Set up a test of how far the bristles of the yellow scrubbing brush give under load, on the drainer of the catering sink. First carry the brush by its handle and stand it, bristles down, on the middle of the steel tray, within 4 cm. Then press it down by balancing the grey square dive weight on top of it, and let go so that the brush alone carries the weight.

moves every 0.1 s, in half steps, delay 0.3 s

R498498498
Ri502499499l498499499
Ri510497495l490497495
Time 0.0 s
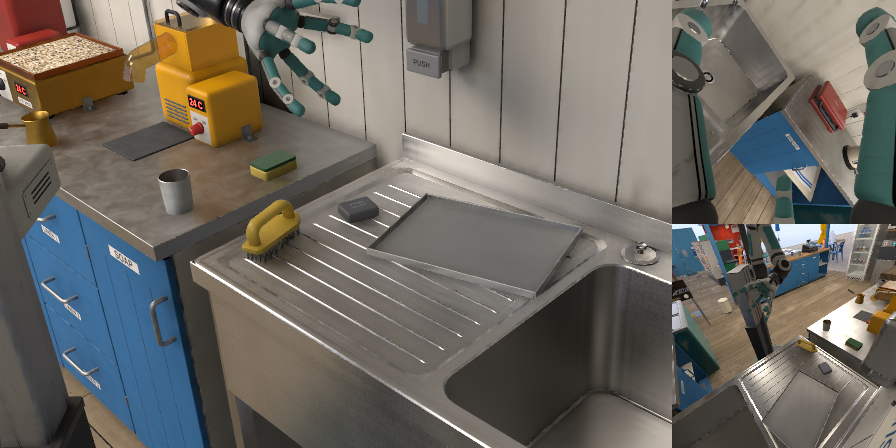C529 R488594543579534449443508418158t500410647i585472647m553573647r447573647l415472647e373508532

R500500500i519494489l481494489
Ri518494489l482494489
Ri516495489l484495489
Ri512496491l488496491
hold
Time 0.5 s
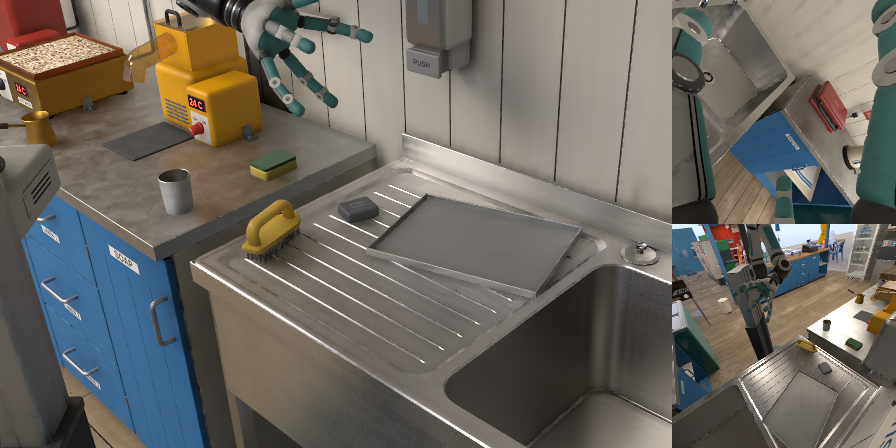C529 R488594543579534449443508418158t500410647i598468640m553573647r447573647l402468640e373508532

hold
R496500501502500500500
R486514511511500496500t500504500m498497500r502497500
R474532523521498492500t500507500m496494500r504494500
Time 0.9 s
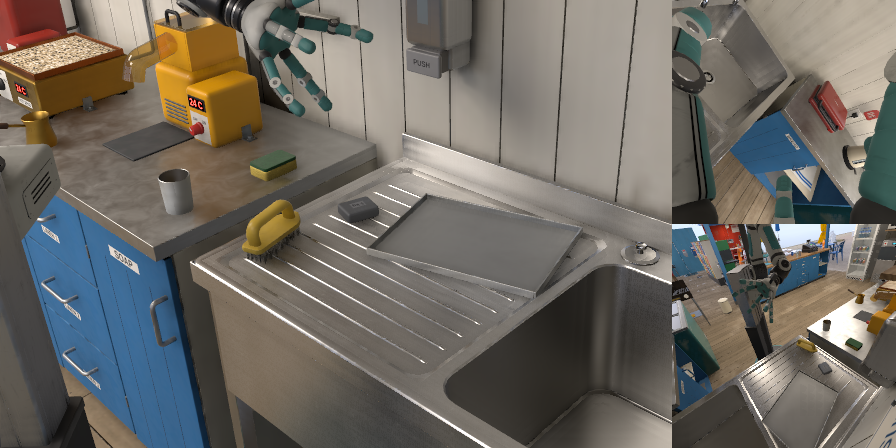C529 R488594543579534449443508418158t500410647i612463630m553573647r447573647l388463630e373508532

R462548538531498490500t500510500m494492500r506492500
R454556545539498491500t500510500m494492500r506492500
R448562549545498489500t500509500m494492500r506492500
R447566551547500491500t500507500m494492500r506492500
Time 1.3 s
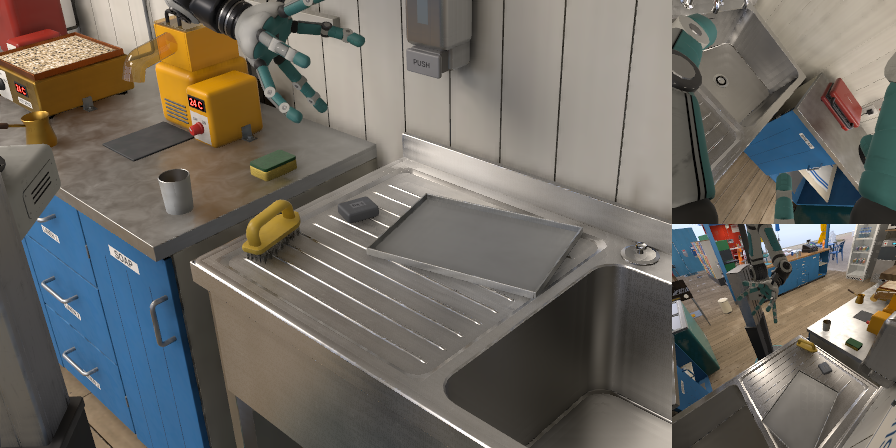C529 R484599546581536453445519419152t500416647i613463629m549568647r451568647l387463629e372508532

R447568551548502495500t500505500m494491500r506491500
R447568553548504497500t500505500m494491500r506491500
R447568553549504499500t500506500m494491500r506491500
R447566553549506501500t500507500m493491500r507491500
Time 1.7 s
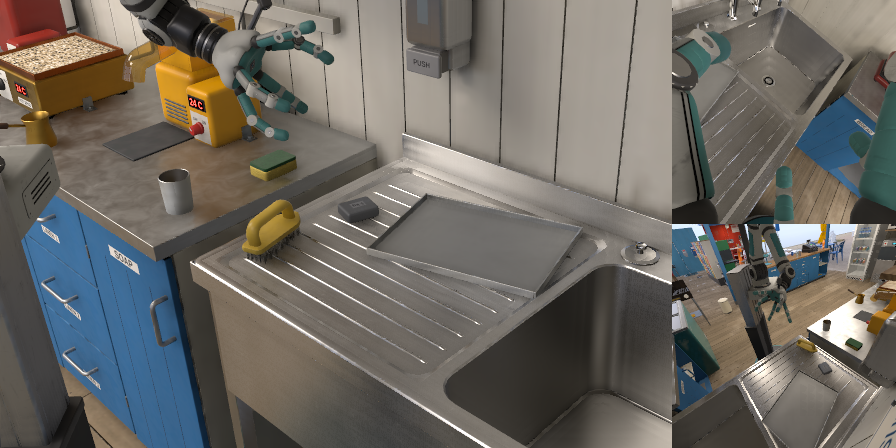C529 R473613558584543467447548430128t500427647i613463629m542558647r458558647l387463629e371508535

R447568553547508503500t500508500m493491500r507491500
R449566552548510505500t500508500m493491500r507491500
R449568551546512507500t500508500m494491500r506491500
R449566551547514509500t500508500m497496500r503496500
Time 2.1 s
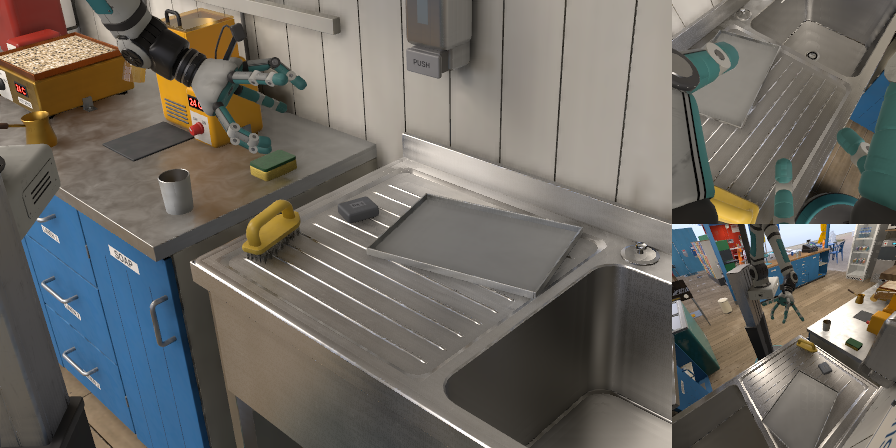C529 R462628570583552480445570454105t500435647i613463629m534547647r466547647l387463629e372510540

R449566552547514511500t500509500m497496500r503496500
R449566552545516512500t500510500
R449568552543518514500t500505500
R449568552541520515500t500505500
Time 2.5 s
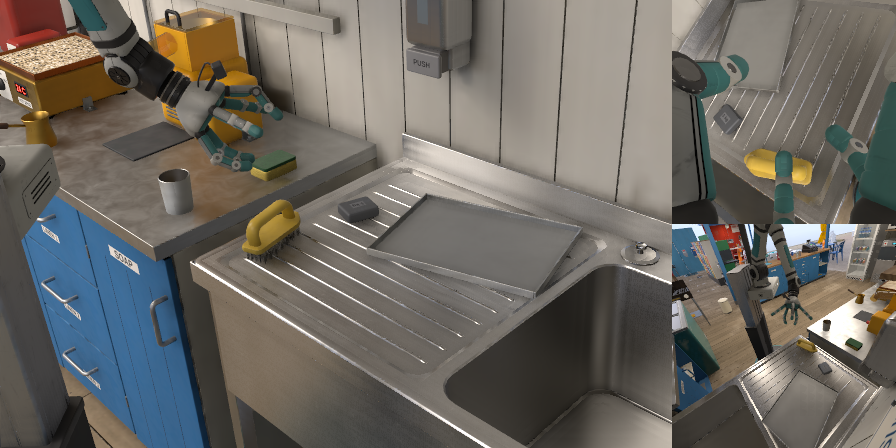C529 R451643582579561492438577485085t500445647i613463629m528539647r472539647l387463629e374513549

R451568552540522517500
R454570549538524517500
R471576538529522515500
R490578524519520513500
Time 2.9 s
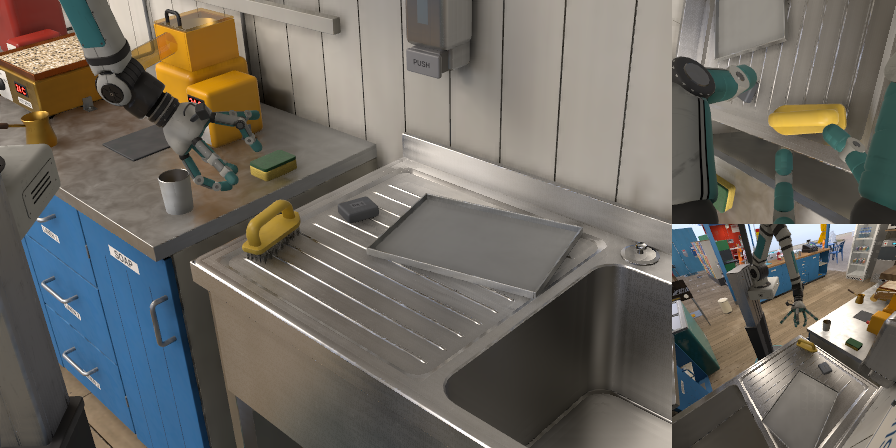C529 R439658593572570502431570518076t500453647i613463629m527537647r473537647l387463629e376519559

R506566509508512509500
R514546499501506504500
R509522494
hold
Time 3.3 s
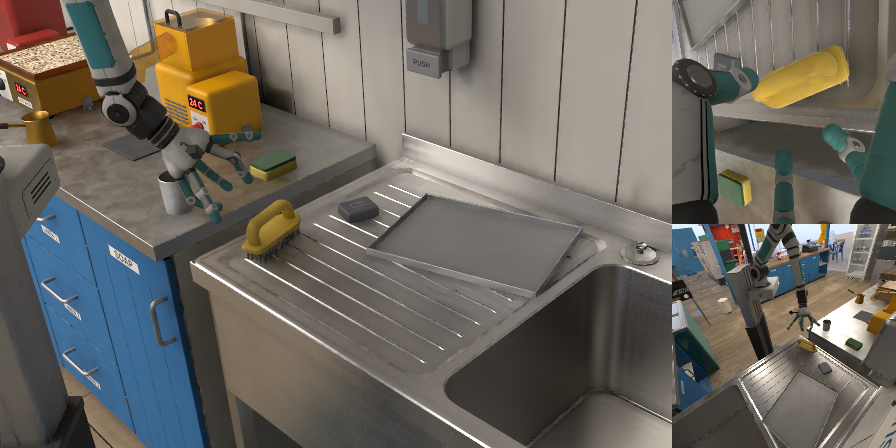C529 R434675601565576504430558541075t500454647i613463629m527537647r473537647l387463629e379528571

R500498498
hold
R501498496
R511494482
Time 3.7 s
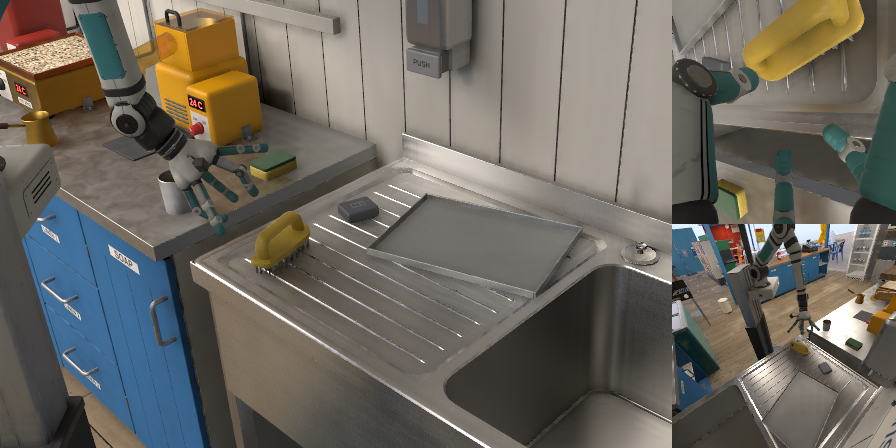C529 R436679601564576503430557542075t500454647i613463629m527537647r473537647l387463629e382533575

R524492465
R535490451500498500500
R540488443
R533490451
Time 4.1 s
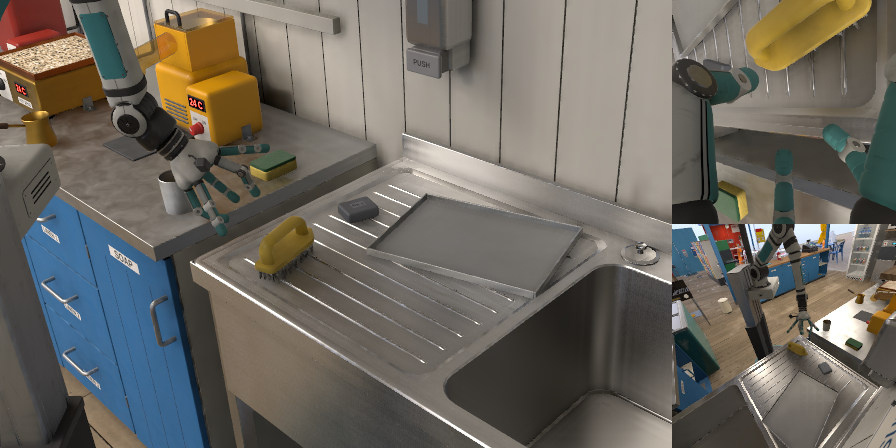C529 R437679599564576503430558542075t500454647i613463629m527537647r473537647l387463629e383533574

R522492465
R511496482
hold
hold
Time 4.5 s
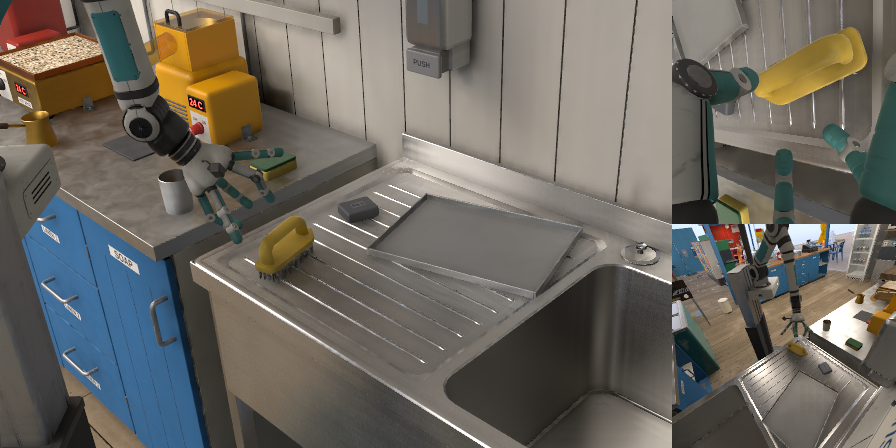C529 R445677589564577504429557541075t500454647i613463629m527537647r473537647l387463629e389530567

hold
hold
hold
R499496496
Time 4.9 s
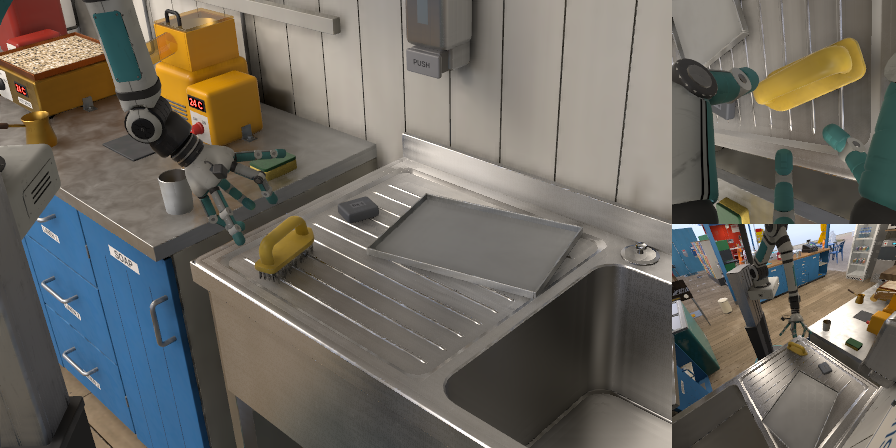C529 R446677587564576504429558541075t500454647i613463629m527537647r473537647l387463629e390530566

hold
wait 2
R510512490t500504500m497496500r503496500
R521528484t500508500m495494500r505494500
R531540482t500511500m494491500r506492500
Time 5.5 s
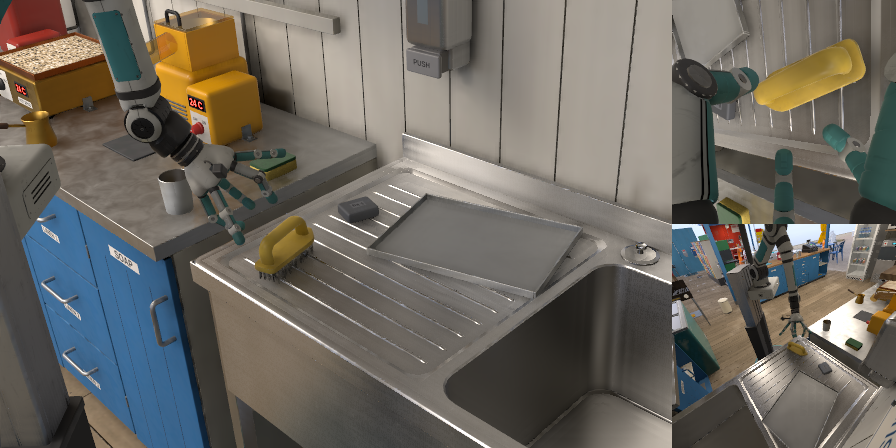C529 R446676587564576504429558541075t500454647i613463629m527537647r473537647l387463629e390530566

R535544483t500511500m493491500r507491500
R533540490t500511499m493490499r507490499
R528534495t500511499m493490499r507490499
R522528498t500511500m493491500r507490500
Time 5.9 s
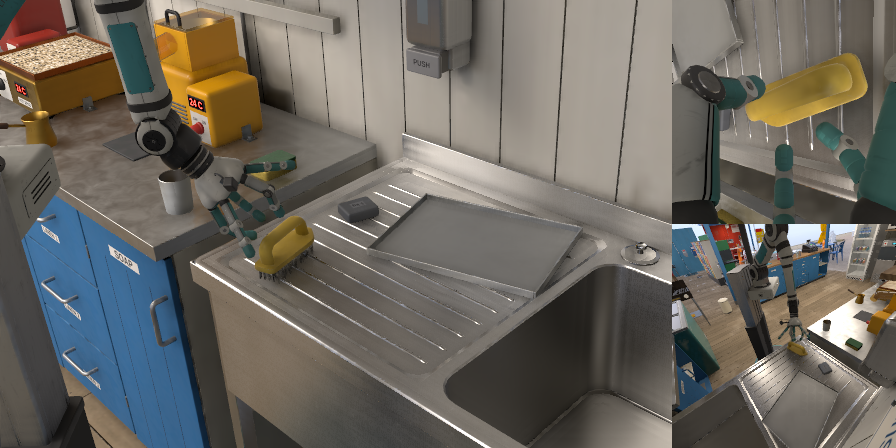C529 R451683584564577503429558541057t500464647i613463629m522530647r478530647l387463629e395534567

R518522499t500511500m493491500r507490500
R510512498t500506500m497495500r504495500
R504502497t500504498i499500501m497496498r503496498l501500501
Rt500501500i500500499m499498500r501498500l500500499
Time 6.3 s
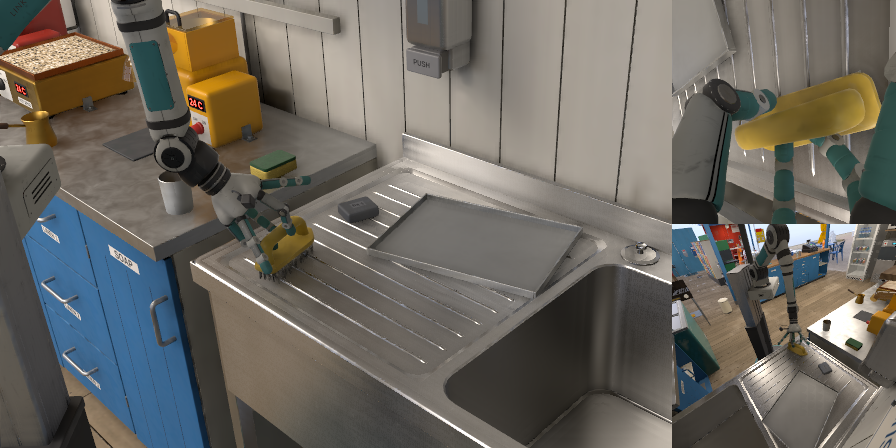C529 R457691584564576503429558541030t500478647i613463629m514519647r486519647l387463629e402542568

Rt500503500m498497500r502497500
R498498498t500501499i499500500m499498499r501498499l501500500
Rt500500501i502500498m499499500r501499500l498500498
Rt500499501
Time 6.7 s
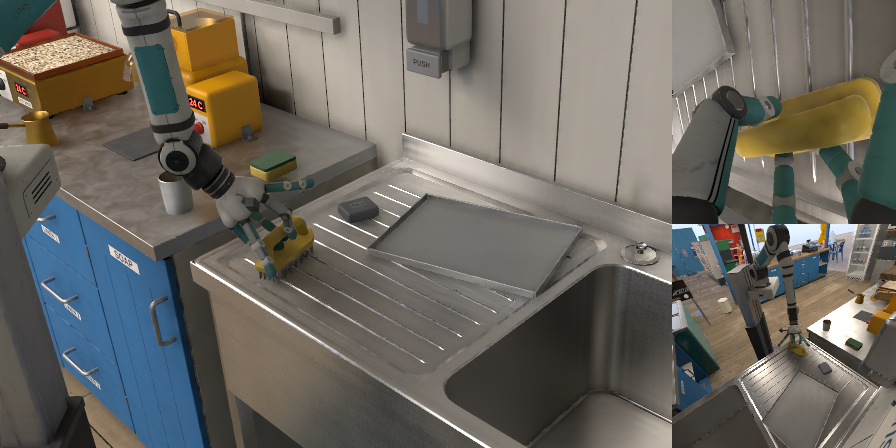C529 R458692584564576504429558541018t500483646i612463630m510514646r490514647l388463630e404544568

Rt500503499i503499497m498498499r502498499l497499497
Rt500501500i504499496m499499500r501499500l496499496
Rt500502499m499499499r501499499
Rt500504498i502499498m498497498r502497498l498499498
Rt500507496i499500501m496495497r504495497l501500501
R500494498t500504498i496501504m498497498r502497498l504501504
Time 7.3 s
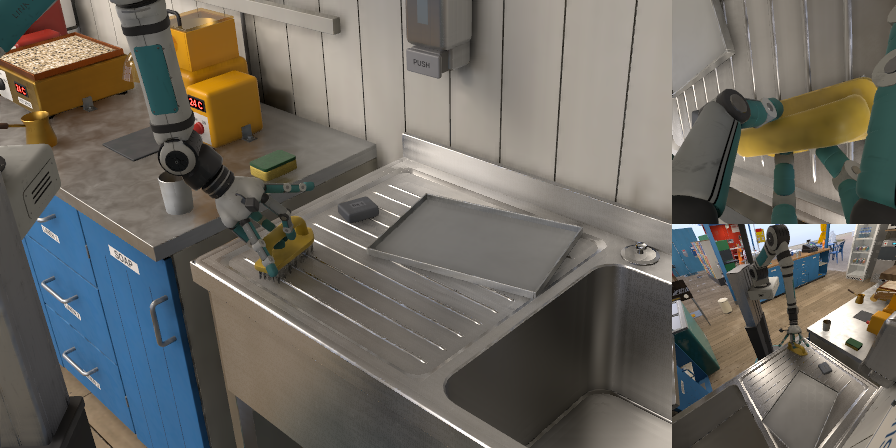C529 R458692584564576504429558541013t500485646i609465633m508512646r492511646l391465633e404544568

R506474499500500498500t500501500i496501503m499499500r501498499l504501503
R514452499499500494500
R530434498494502491500i497501502l503501502
R549428501490504492500t500501499i496501503l504501503
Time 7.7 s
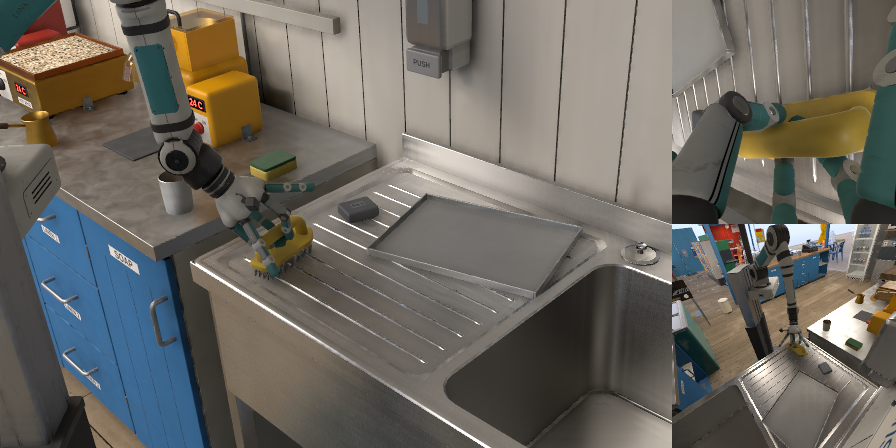C529 R458691584564576503429558541006t500489644i606466636m507508644r493510645l394466636e404544568

R572444503489506496500t500502499i495502503m499499499r502498499l505502503
R588470502487508498500
R598488502490508502500i497501502m498499499r502497499l503501502
R600496503493508505500i495502503l505502503
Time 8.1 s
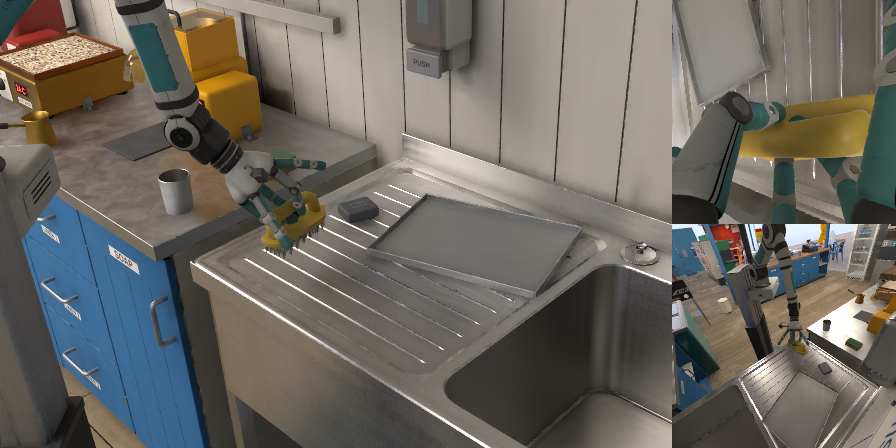C529 R467678584568573499433563539007t500489644i602467638m507509645r493510645l398467638e400536564

R602496503495506507500
R600496503497504507500i497501501m499500500l503501501
R600496501501502506500t500500501r501498499
R600496499505500505500i502499499m500501500r501499499l498499499
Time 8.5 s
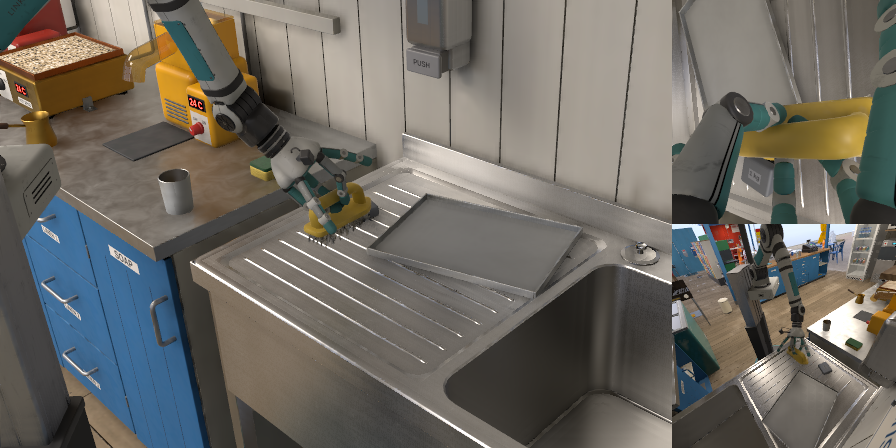C529 R488676585566574489434564539006t500490644i596469642m507508644r493510646l404469642e406539561

R600496499507498505500t500499500i504498498l496498498
R600496501509496504500t500499501i506498497m500501501r501499500l494498497
R598500502511494502500i506498496l494498496
R596504500510492498500t500497502i512496491m501503502r499501501l488496491
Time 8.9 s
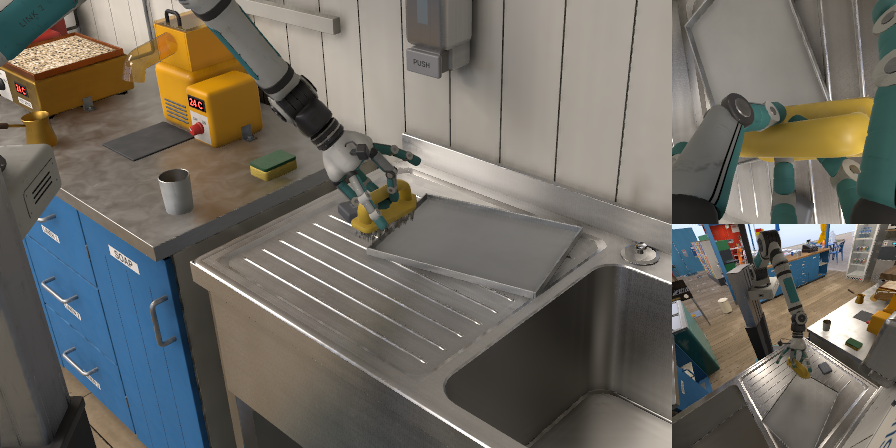C529 R510676585562578490431560541007t500489645i596469642m507509645r493510646l404469642e415548558

R585518498509490496500i511496491m501502501r498501500l489496491
R571528499509492494500i510497492l490497492
R549534501507494495500
R531530500505496495500
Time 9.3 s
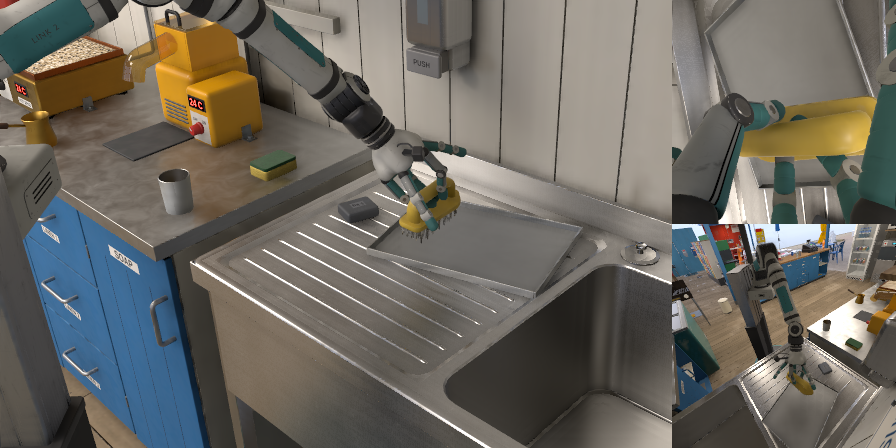C529 R532677586561579497429557542011t500487646i606466635m508510646r492512647l394466635e423559554

R512518500r500498499
R502504498
R498496498500500498500
Rr500497499
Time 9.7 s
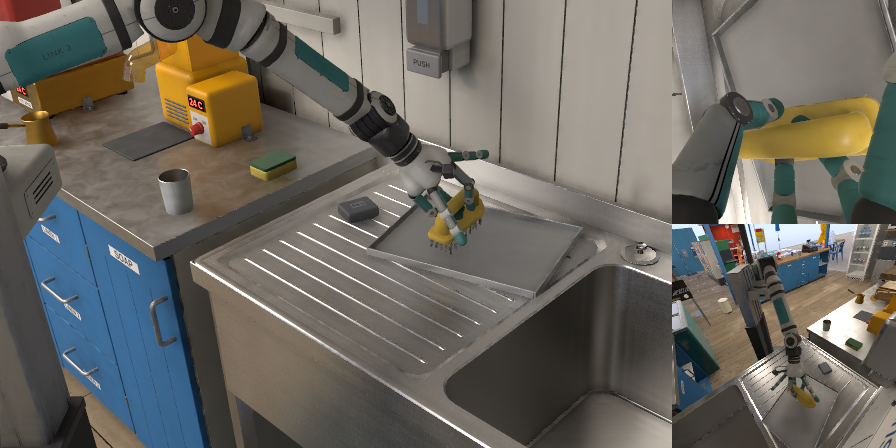C529 R542684587563577503429557542013t500486647i613463629m509511647r491513647l387463629e429571552

hold
hold
hold
Rr501498499
